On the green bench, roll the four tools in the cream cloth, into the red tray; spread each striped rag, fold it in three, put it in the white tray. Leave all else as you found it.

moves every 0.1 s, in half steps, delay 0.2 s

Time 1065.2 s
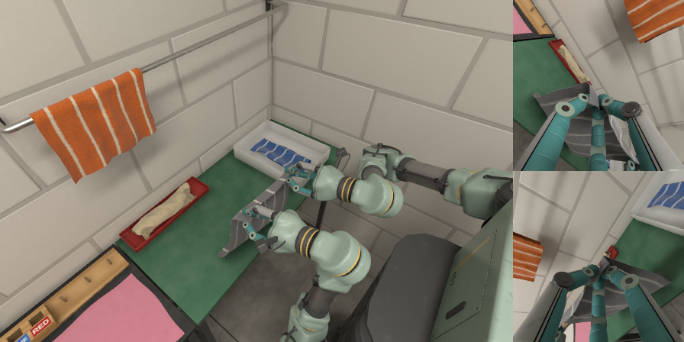C545 R521636382423526559521597484000t500492648i505505649m494504648e592648405 L493633346424526559479403516001t500506648i507494648m492494648e525682286

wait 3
L503498497
R501494498 L504498495
L507500494
R500492500 L509500493499498502500
R498494499 L510500491
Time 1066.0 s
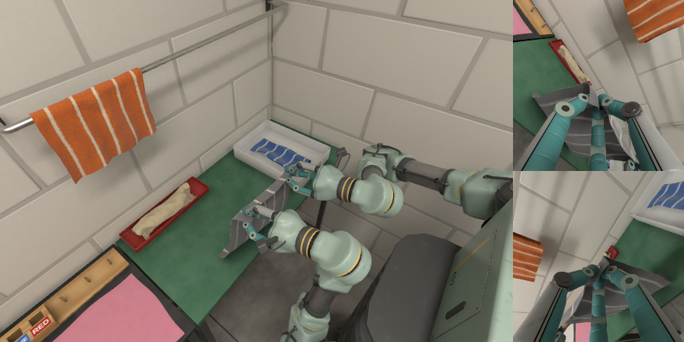C545 R521636382423526559520597484000t500492648i505505649m494504648e592648405 L494633346424526559479403516001t500506648i507494648m492494648e525682286

R498492499 L512500492
R498494499 L510500491
R498492499 L510500491
L508498490
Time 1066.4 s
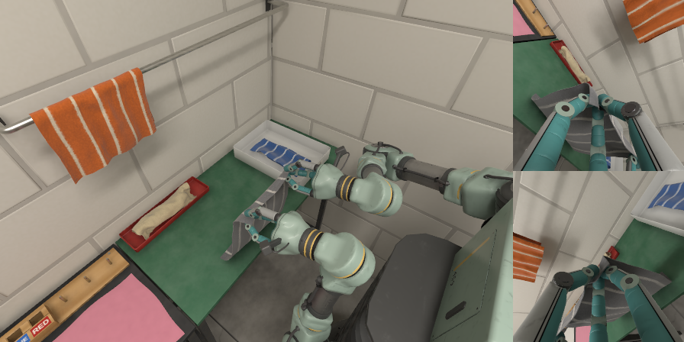C545 R520635382423526559520597484000t500492648i505505649m494504648e592647406 L495634345423526559480403516001t500506648i507494648m492494648e526683286

R499494497502500501500 L508498492
hold
hold
hold
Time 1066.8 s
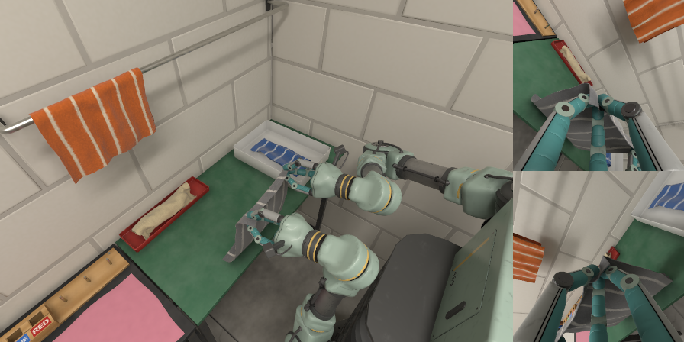C545 R520635383423526559520597484000t500492648i505505649m494504648e592646406 L497634344423526559480403516001t500506648i507494648m492494648e528683287

L501498498
hold
hold
hold
R502500494 L499502497
